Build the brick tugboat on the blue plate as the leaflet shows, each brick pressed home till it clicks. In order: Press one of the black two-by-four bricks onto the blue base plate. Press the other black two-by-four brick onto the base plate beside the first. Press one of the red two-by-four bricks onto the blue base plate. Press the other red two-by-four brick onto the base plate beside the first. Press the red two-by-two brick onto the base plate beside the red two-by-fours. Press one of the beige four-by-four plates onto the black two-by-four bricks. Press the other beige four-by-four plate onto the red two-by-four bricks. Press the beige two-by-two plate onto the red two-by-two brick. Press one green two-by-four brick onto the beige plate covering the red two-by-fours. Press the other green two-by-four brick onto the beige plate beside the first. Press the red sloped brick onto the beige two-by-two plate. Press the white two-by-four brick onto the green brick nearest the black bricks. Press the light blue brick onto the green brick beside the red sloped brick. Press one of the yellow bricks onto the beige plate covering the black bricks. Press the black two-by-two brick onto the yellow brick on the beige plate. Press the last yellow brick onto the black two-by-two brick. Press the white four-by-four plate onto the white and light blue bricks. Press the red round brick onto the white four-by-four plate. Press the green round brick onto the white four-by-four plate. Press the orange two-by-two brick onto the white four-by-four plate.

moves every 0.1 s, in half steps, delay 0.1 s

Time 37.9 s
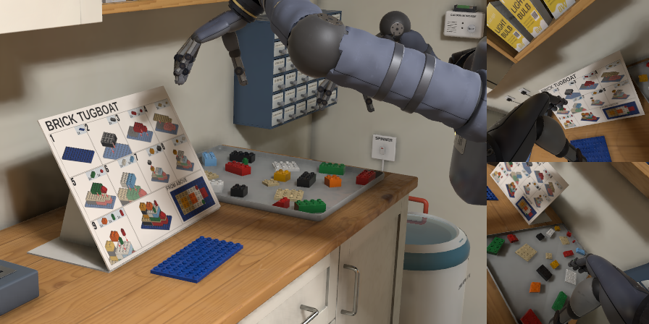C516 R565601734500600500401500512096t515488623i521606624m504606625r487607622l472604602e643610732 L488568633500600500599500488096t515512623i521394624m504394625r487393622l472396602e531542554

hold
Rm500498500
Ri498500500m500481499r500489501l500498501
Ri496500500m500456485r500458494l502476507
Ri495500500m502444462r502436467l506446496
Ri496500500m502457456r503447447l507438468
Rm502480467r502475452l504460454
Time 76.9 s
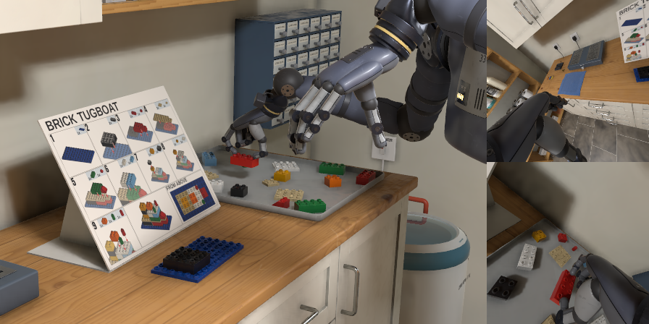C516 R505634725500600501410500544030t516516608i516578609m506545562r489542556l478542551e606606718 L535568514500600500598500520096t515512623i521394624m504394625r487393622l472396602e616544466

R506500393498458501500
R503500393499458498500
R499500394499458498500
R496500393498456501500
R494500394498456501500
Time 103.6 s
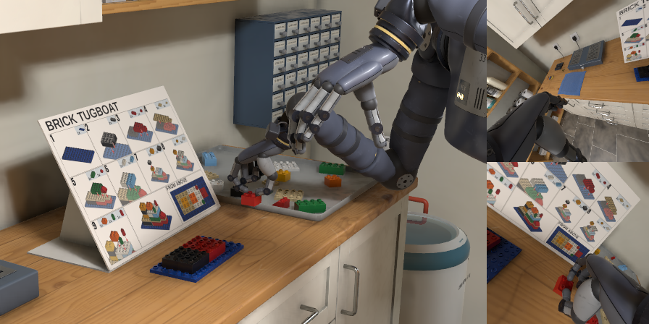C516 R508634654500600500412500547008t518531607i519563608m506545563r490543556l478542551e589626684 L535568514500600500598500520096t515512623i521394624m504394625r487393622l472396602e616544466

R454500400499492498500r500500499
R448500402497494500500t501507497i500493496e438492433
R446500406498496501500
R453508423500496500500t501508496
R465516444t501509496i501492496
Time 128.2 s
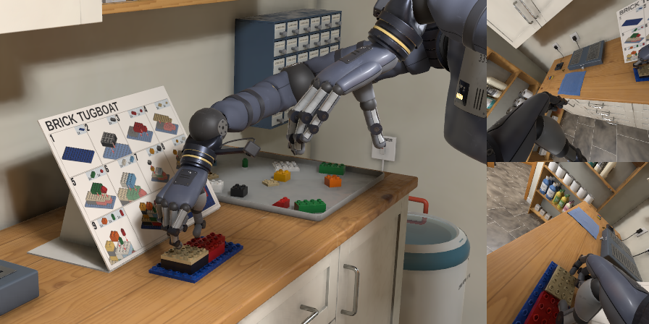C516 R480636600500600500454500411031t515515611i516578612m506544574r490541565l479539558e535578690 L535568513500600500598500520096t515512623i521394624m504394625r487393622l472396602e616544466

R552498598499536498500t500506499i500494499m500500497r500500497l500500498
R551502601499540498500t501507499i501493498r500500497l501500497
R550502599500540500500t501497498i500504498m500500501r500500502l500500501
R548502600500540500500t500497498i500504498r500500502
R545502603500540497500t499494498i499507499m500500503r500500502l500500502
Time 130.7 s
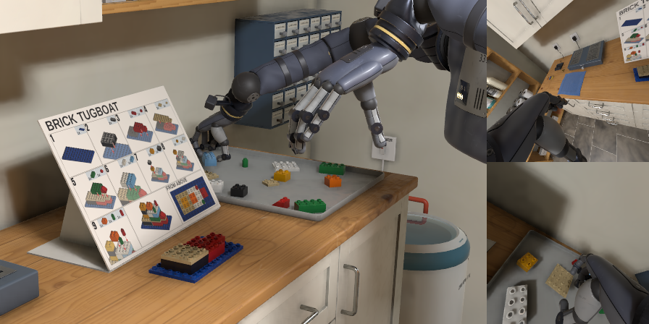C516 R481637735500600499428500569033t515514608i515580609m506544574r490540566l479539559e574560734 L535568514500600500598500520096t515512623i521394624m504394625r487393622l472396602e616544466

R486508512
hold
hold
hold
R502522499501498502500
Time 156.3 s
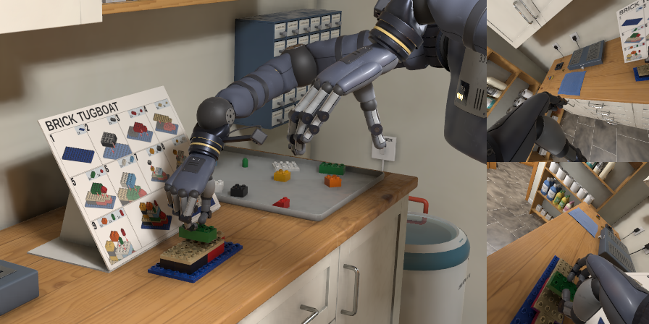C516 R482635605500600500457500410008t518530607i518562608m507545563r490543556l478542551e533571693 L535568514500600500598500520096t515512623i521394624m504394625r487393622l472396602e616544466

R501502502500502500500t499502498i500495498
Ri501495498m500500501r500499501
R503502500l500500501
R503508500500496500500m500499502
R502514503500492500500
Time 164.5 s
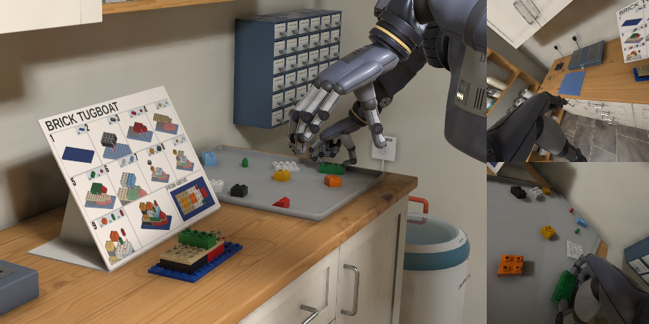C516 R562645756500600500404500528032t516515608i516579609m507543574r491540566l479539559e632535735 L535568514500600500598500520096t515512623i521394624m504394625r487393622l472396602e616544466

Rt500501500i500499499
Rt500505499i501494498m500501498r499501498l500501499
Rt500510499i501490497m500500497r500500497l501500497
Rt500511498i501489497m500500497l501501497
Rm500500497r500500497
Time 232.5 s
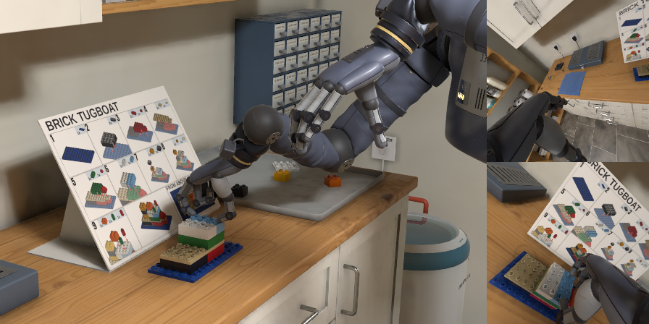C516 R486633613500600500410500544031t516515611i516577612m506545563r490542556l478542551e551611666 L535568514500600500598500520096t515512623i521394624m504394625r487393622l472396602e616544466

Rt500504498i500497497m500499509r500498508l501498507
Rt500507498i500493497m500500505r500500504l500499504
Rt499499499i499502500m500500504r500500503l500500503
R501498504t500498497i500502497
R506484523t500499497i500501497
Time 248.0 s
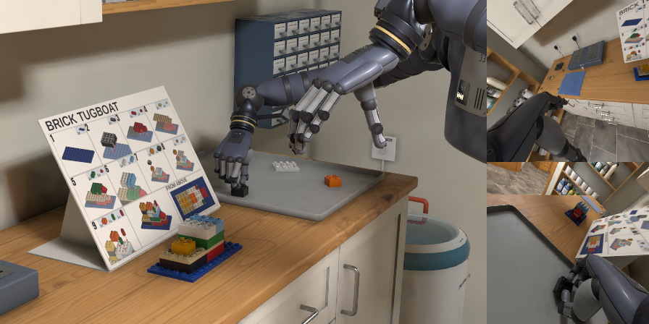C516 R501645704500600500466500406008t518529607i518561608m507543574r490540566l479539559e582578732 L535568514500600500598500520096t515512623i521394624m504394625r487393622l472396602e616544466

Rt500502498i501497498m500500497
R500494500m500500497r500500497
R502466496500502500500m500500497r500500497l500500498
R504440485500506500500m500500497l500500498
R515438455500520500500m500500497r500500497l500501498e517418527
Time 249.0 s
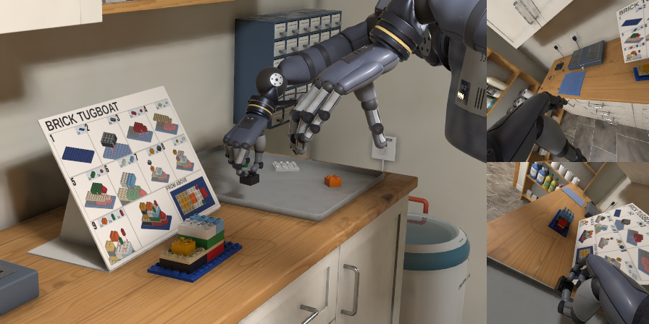C516 R507631679501600501436501423008t518530607i518561608m507544565r490541558l478541553e584558737 L535568514500600500598500520096t515512623i521394624m504394625r487393622l472396602e616544466

R491486406497542500500m500501498
R480484402498546501500t500504497i501493496r500501499l500501499
R469484397501548502500t500505497i502492496r500501499
R461484396501550502500
R456484396500550500500r499501499
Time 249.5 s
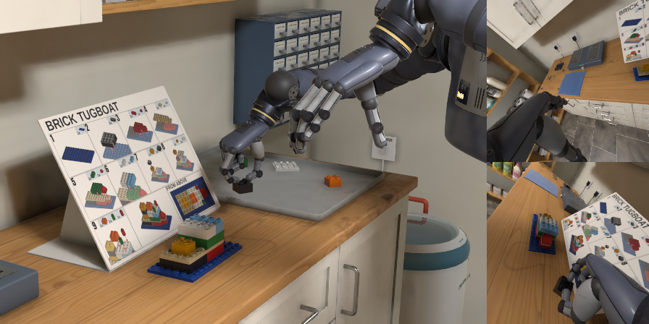C516 R501627652500600500410500457008t518530607i518562608m507545563r490542556l478542551e574590723 L535568514500600500598500520096t515512623i521394624m504394625r487393622l472396602e616544466

R455484397500548500500
R454486400501548502500
R453488401501548502500
R453492401500548500500
R453496398500546500500
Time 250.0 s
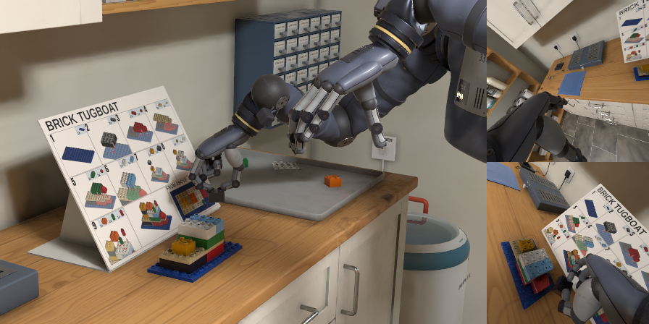C516 R489624627500600499400500496008t518530607i519562608m507545563r489543556l478542551e556605695 L535568514500600500598500520096t515512623i521394624m504394625r487393622l472396602e616544466

R456500396500546500500
R460500398501548502500
R468504405503544500500
R479512424500532500500
R487516450500522500500
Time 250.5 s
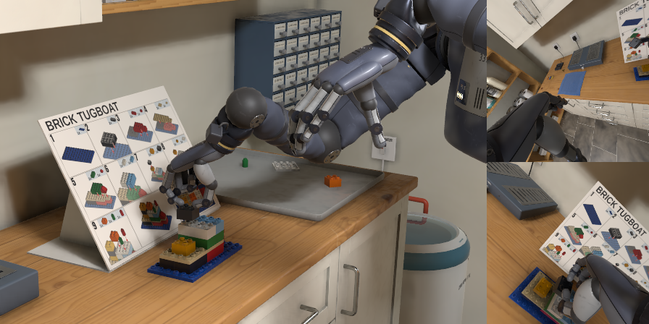C516 R478624600500600500407500538008t518530607i519562608m507545563r489543556l478542551e543604658 L535568514500600500598500520096t515512623i521394624m504394625r487393622l472396602e616544466

R493510480t500504497
Rt499502498i500495497
Rt499500499i500496498
Rm500500501r500500501l501499501
R502504499
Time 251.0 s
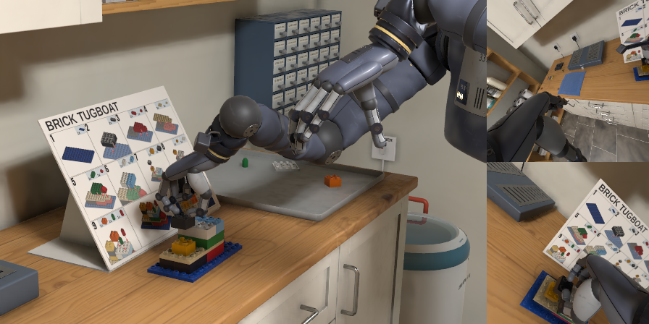C516 R477626596500600500410500544009t518529607i518561608m507545563r489543556l478542551e542603649 L535568514500600500598500520096t515512623i521394624m504394625r487393622l472396602e616544466

R501516502500498500500i501496498m500500502
R501526504500496500500
R502528506
R500524503
R500520500
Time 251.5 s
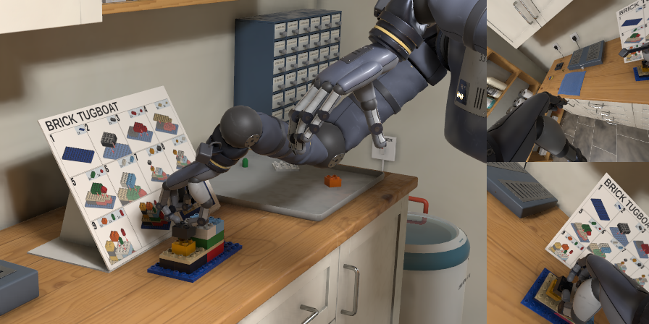C516 R477631597500600500409500542009t518529607i518561608m507545565r490543557l479541552e544605650 L535568514500600500598500520096t515512623i521394624m504394625r487393622l472396602e616544466

R502512499
Rt500502498r500500501
Rt500503498i500495498m500500499
Rt500504498i501495498r500500499
Rt500505497i501494497m500500498l500501499
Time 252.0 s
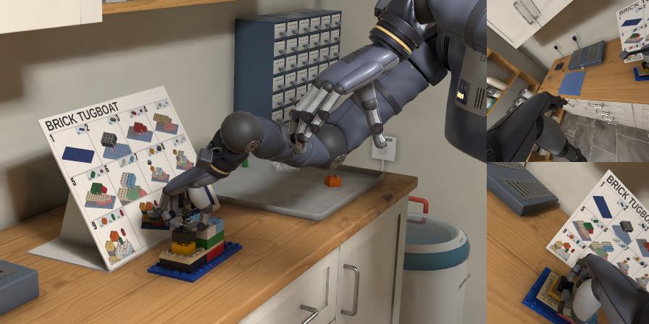C516 R477633597500600500409500542009t518529607i518561607m507545565r490543558l479541552e545605650 L535568514500600500598500520096t515512623i521394624m504394625r487393622l472396602e616544466

R501508502t500503499i501496499m500500499r500500499
R501518502t500500499i500499500m500500501r500500501l500500501
R501528502t500498500i500501500l500499501
R502534503e503506508
R502538503i500500501
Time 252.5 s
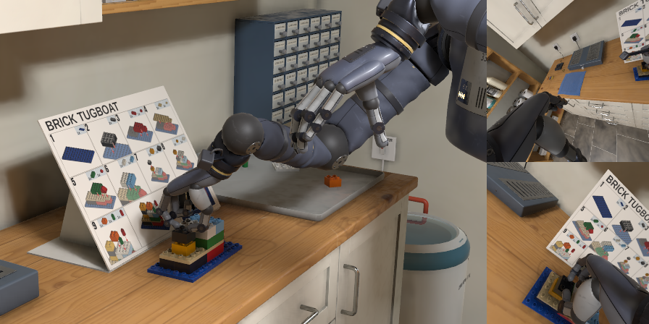C516 R477633597498600499409499542009t518530605i518562606m507545565r490542558l478541552e545606651 L536568514500600500598500520096t515512623i521394624m504394625r487393622l472396602e616544466

R500538503i499502502m500499506r500498505l501499504
R500538503t500501501i500500502m500499509r500498507l501498507
Rt500504501i500497501m500499505r500499504l501499504
Rt500506500i501494500m500500498r500501498l500501499
Rt500506500m500500497r500500497l501501497
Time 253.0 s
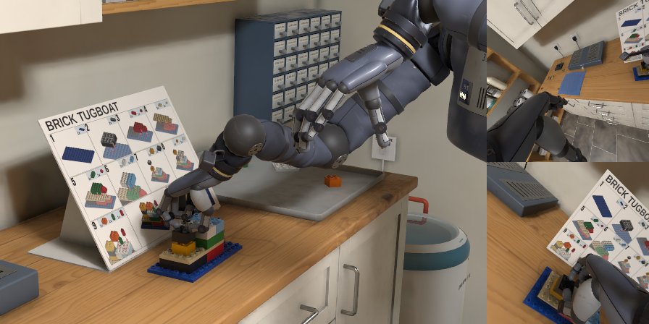C516 R477634596498600499409499542008t518531604i518564605m507544571r490541563l479539557e545606651 L536568514500600500598500520096t515512623i521394624m504394625r487393622l472396602e616544466

Rm500500497r500500497
R499540506503500493500m500500497r500501497l501501498
R499544506500500490500
R499550506499500488500m500500497r500501497l500500498
R499552506499500488500m500500497r500501497l500500498
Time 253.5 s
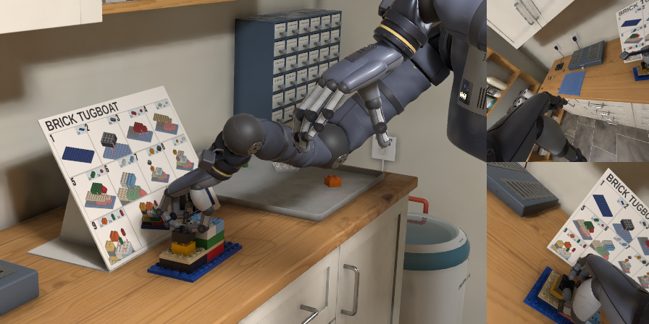C516 R478634596499600498409500542008t518531604i518564605m507544566r490542559l479541553e545606651 L536568514499600500598501520096t515512623i521394624m504394625r487393622l472396602e616544466

R499554506503500490500
R499552506507500495500
R499552506507500500500m500501499l500501499
R499552506507500503500
R499552506507500503500
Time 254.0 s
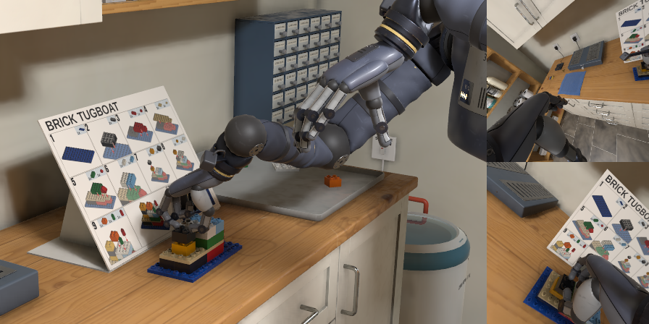C516 R478634596497600499409497542008t518531603i518564604m507544563r490543556l478541551e545606651 L537568514499600500598501520096t515512623i521394624m504394625r487393622l472396602e616544466

R497552507506500498500
R497552507504500492500
R497552507501500487500
R497552507500500486500
R497552507
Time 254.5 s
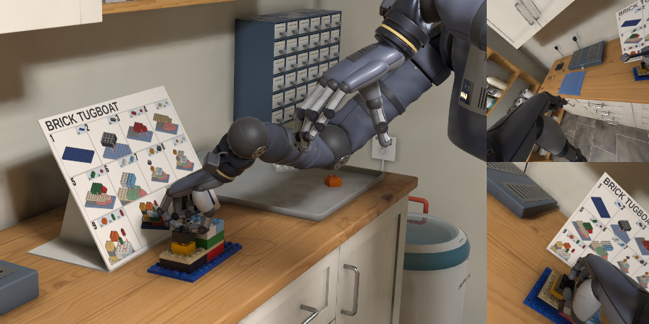C516 R478634596496600499409497542008t518532603i518565605m507545563r490543556l478542551e545606652 L537568514499600500598501520096t515512623i521394624m504394625r487393622l472396602e616544466

hold
hold
R496532505
R496516505
R495506503
R495500503
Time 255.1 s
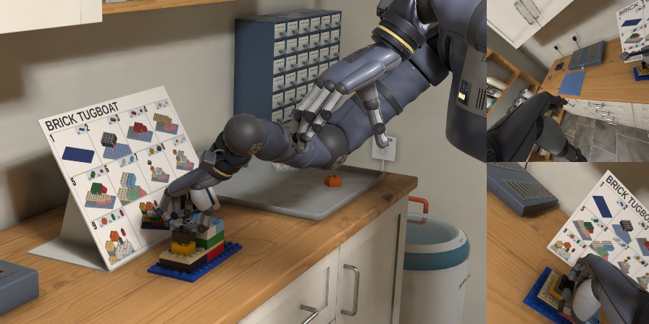C516 R477633596499600500409499542008t518531605i518563606m507545563r490543556l478542551e545606651 L535568514500600500598500520096t515512623i521394624m504394625r487393622l472396602e616544466

R497500502
hold
R501502502i501494497
Rt501506497
hold
hold
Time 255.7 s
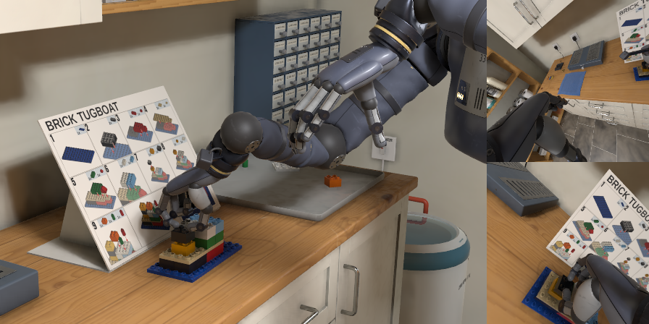C516 R477633597500600500409500542008t518531606i518563607m507545563r490543556l478542551e544605651 L535568514500600500598500520096t515512623i521394624m504394625r487393622l472396602e616544466

R500498500
R500494500
R499494498
hold
R500504500
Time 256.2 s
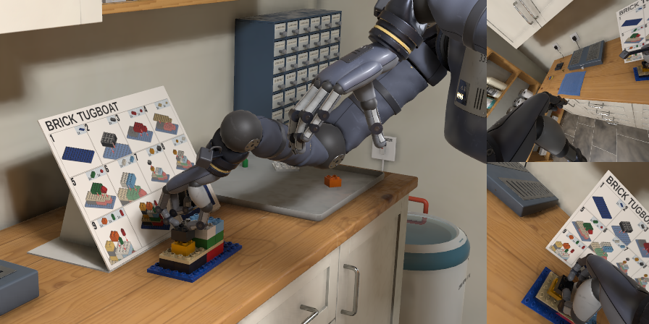C516 R477632597500600500409500542008t518531606i518563607m507545563r490543556l478542551e544605651 L535568514500600500598500520096t515512623i521394624m504394625r487393622l472396602e616544466

R500508500
hold
hold
R500498500
R500494500
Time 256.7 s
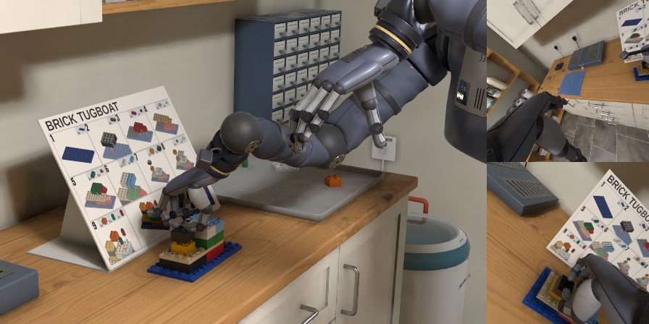C516 R477633597500600500409500542008t518531606i518563607m507545563r490543556l478542551e544605651 L535568514500600500598500520096t515512623i521394624m504394625r487393622l472396602e616544466

hold
R502498499
R503504498
R502508499
hold
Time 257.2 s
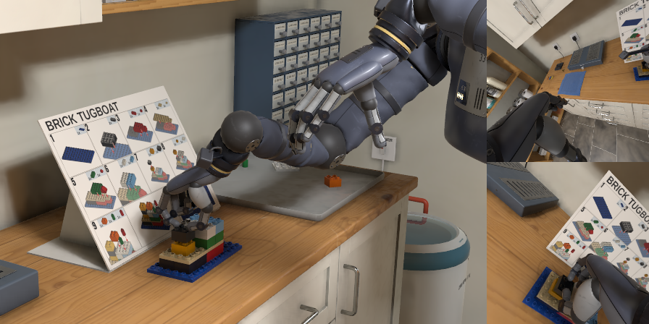C516 R477633596500600500409500542008t518531606i518563607m507545563r490543556l478542551e544605650 L535568514500600500598500520096t515512623i521394624m504394625r487393622l472396602e616544466

R500502500
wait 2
R500496500
R500494500
R500494500
hold
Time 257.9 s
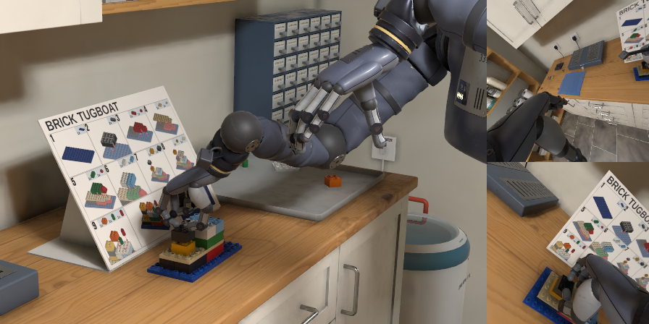C516 R477632596500600500409500542008t518531606i518563607m507545563r490543556l478542551e544605650 L535568514500600500598500520096t515512623i521394624m504394625r487393622l472396602e616544466

R502502499
R502508499
hold
hold
hold
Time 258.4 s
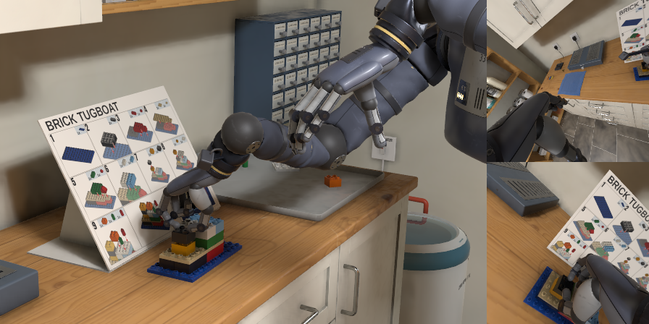C516 R477633596500600500409500542008t518531606i518563607m507545563r490543556l478542551e545605650 L535568514500600500598500520096t515512623i521394624m504394625r487393622l472396602e616544466

hold
R501514502t500503499i501497499
R501524502t500500501i500499500
R502532503t500499500i500501500
R501540504
R501540504i500500501
R501540504i499502503m500499511r500497510l501497509
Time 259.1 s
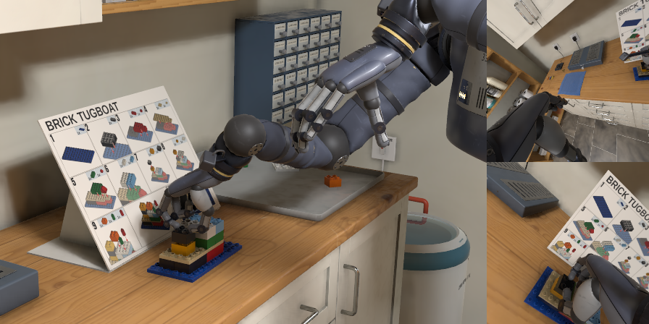C516 R478634596498600499409499542008t518531603i518565604m507545563r490543556l478542551e545606651 L536568514500600500598500520096t515512623i521394624m504394625r487393622l472396602e616544466

Rt500501502i500500502m500499510r500498509l501497508
Rt500504501i500497501m500500506r500499505l500499504
Rt500506501i500495501m500500497r500500497l500501498
Rm500500497r500500497l501500497
R498536504m500500497r500500497l501501498
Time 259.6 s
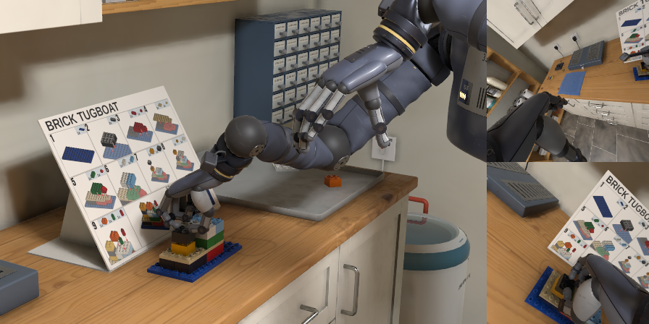C516 R478634596498600499409498542008t518532603i518565604m507544570r490540562l479540556e546606651 L536568514500600500598500520096t515512623i521394624m504394625r487393622l472396602e616544466

R498524504m500500497r500500497l501501498
R498510504
R497504502t500505500m500500497r500501497l500500498e493494505
R497500502
R500500503t501507498i501494499m500500497l500500498
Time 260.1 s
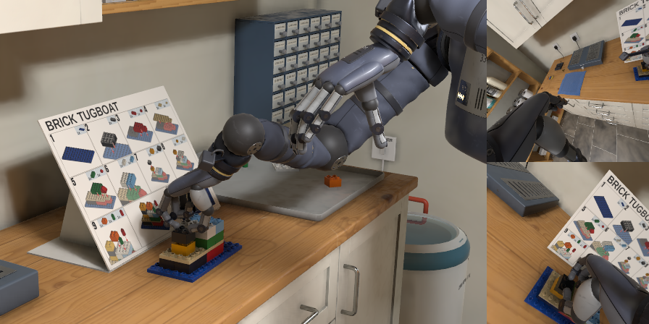C516 R477633596500600500409500542007t518532605i518564606m507544566r490541558l479540553e544605651 L535568514500600500598500520096t515512623i521394624m504394625r487393622l472396602e616544466

R500498503i501494498m500501498r499501498l500501498
Rm500501498
Rt500508497i501493497r500501499
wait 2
R500496500
R500494500
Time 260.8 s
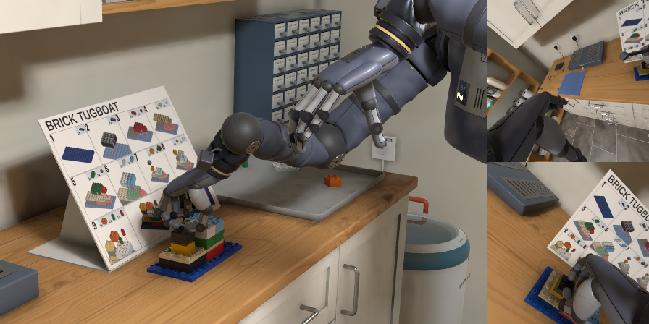C516 R477633596500600500409500542007t518533606i518564607m507545563r490542556l478541551e544605651 L535568514500600500598500520096t515512623i521394624m504394625r487393622l472396602e616544466

R500494500
R500496503500498500500
R500502503
R500506500
hold
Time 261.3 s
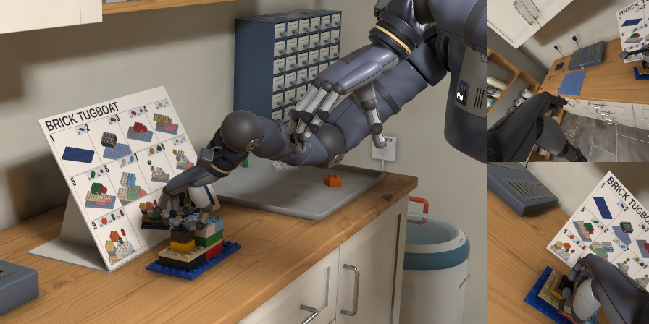C516 R477632596500600500409500541007t517533607i518564608m507545563r490542556l478541551e544605651 L535568514500600500598500520096t515512623i521394624m504394625r487393622l472396602e616544466

hold
R501510502t501505497i501494497
R501518502t500502499i500498499
R501526502t500499500i500501500
R503530500
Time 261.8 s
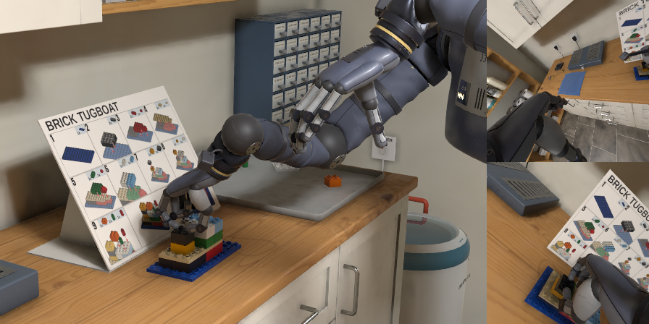C516 R477634596499600500409499541007t517533605i518565606m507545563r490542556l478541551e545606651 L535568514500600500598500520096t515512623i521394624m504394625r487393622l472396602e616544466

R503530500
R501532502
R501532502t500499502i500500502
R501532502t500499503i500500503
Rt500500502i500501502m499499511r500498510l500498508
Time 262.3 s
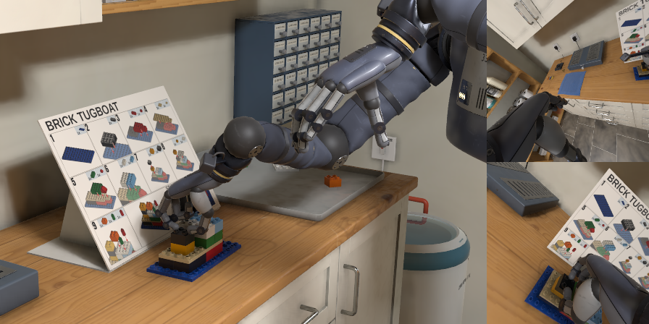C516 R477635596498600499409499542008t518533604i518566605m507545563r490542556l478541551e545606651 L536568514500600500598500520096t515512623i521394624m504394625r487393622l472396602e616544466

Rt500502501i500499501m500499509r500498507l501498506
Rt500503501i500498501m500500503r499500503l500499502
Rt500503501i500497501m500500497r500500497l501501498
Rt500503501i500497501m500500498r500500498l501500498
R501526502t500501500i500499500m500499502r500499501l500500501
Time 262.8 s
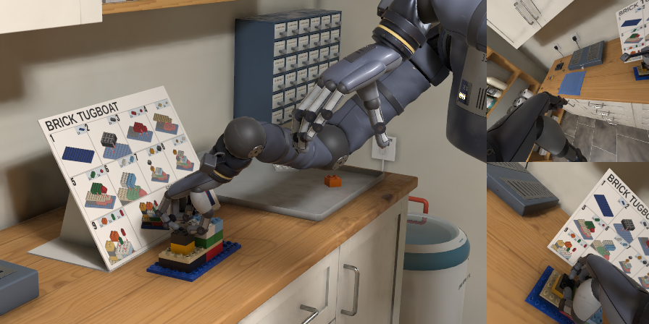C516 R477635596498600499409499542007t518533604i518566605m506544568r490541560l479540555e545606651 L536568514500600500598500520096t515512623i521394624m504394625r487393622l472396602e616544466

R498520501t500499500i500501500m500500503r500500502
R498514501t500497501i500502500r500500502l500500502
R498506501t500498501
R497490500
R499478498
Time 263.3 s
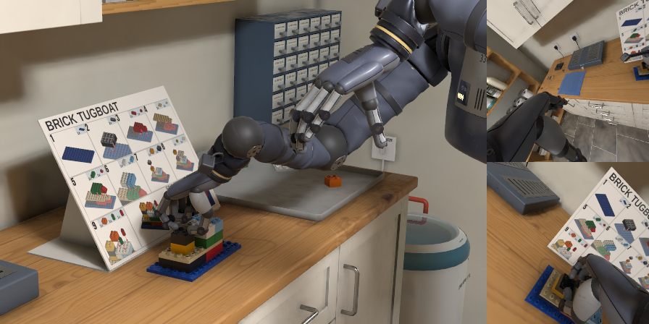C516 R477635597500600500409500541009t518532603i518567604m506544571r490540563l479540557e545606651 L535568514500600500598500520096t515512623i521394624m504394625r487393622l472396602e616544466

R500480500t500496501i500500501m500500501r500500501l500500501
Rt500495502i500499502m500500502r500500502
Ri499500502m500500503l500500502
R500500500r500500502
R501498502t499494501i499505501
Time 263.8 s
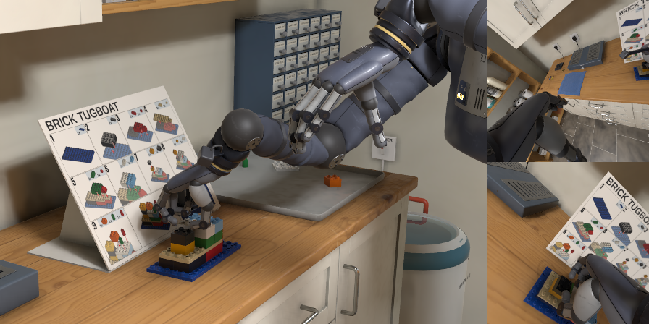C516 R477632596500600500409500541014t518527606i517568607m506543573r490540565l479540558e544605651 L535568514500600500598500520096t515512623i521394624m504394625r487393622l472396602e616544466

R513482515t499494501i499505501
R529468534500498500500l500499501
R548474554
R562490574500496500500i500501500e526524579
R564500584500494500500
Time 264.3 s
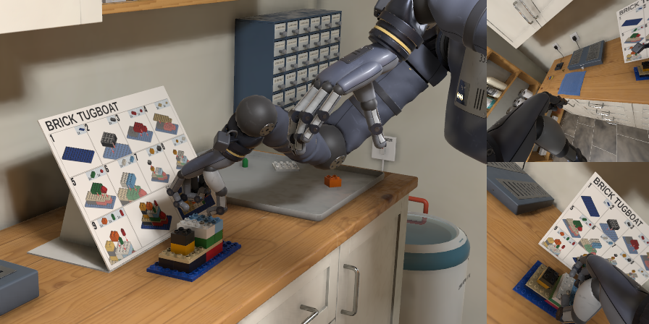C516 R487627607500600500408500540023t517521607i516573608m506544574r490540566l478539560e548609663 L535568514500600500598500520096t515512623i521394624m504394625r487393622l472396602e616544466

R562502588500494500500
R558502589500492497500
R554502591500490497500
R548504596500488500500
R540508599500486500500e559482615
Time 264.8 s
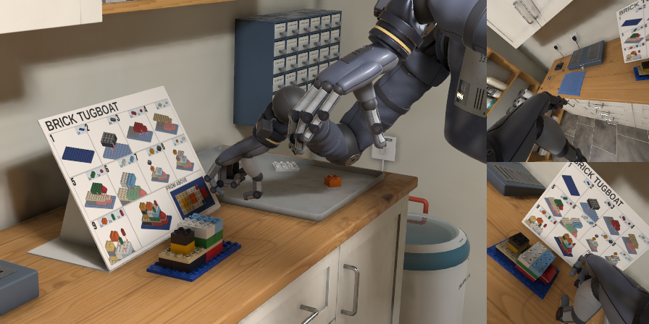C516 R501627629500600500406500533023t517521607i517573608m506544574r490540566l478539560e558612683 L535568514500600500598500520096t515512623i521394624m504394625r487393622l472396602e616544466

R531508603500482500500e565464621
R522508604502480499500e568448618
R512508604500478497500
R500508605499476498500
R489508606500472500500
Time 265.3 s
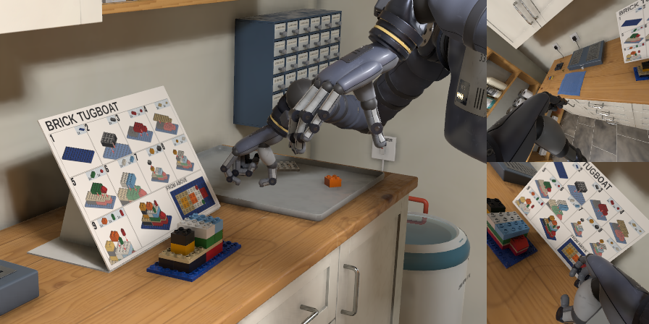C516 R507629657500600500401500515023t517521607i517573608m506544574r490540566l478539560e576601715 L535568514500600500598500520096t515512623i521394624m504394625r487393622l472396602e616544466

R479508603500470500500
R467506599500468500500
R456506594498466501500
R446506590498466501500
R438506585498466501500
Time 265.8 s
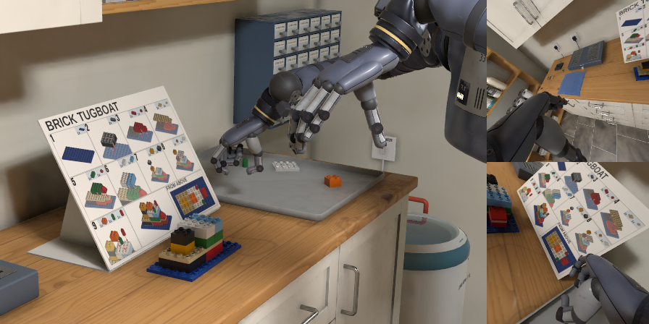C516 R499631685501600500401501485023t517521607i517573608m506544574r490540566l478539560e587572735 L535568514500600500598500520096t515512623i521394624m504394625r487393622l472396602e616544466

R431504583501466502500
R427506581501466502500
R424508576500464500500
R423508568500464500500
R425508557501466502500
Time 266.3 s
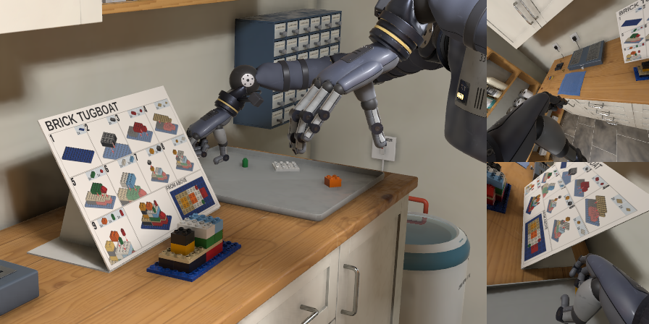C516 R480633707501600500411501454023t517521607i517573608m506544574r490540566l478539560e580576732 L535568514500600500598500520096t515512623i521394624m504394625r487393622l472396602e616544466

R429508552501470502500
R438510544501474502500
R451518534501480502500
R470518523503486500500
hold
